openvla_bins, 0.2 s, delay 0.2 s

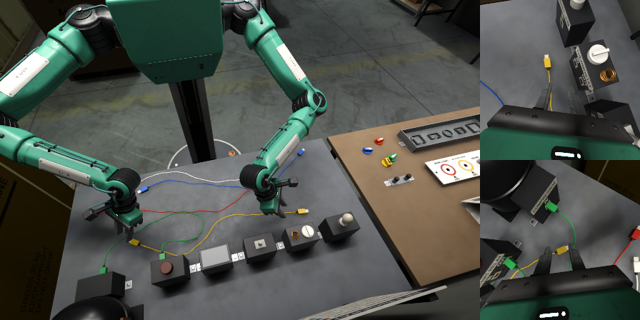R -377 241 728, -25 84 48, -85 -43 31, 34. L 150 173 784, 51 58 64, -21 80 -56, 34. Base. Camera 831, -1 -58 -82

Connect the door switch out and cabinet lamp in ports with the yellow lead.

133 122 131 126 136 143 79 149 128 139 128 115 110 79 128 128 128
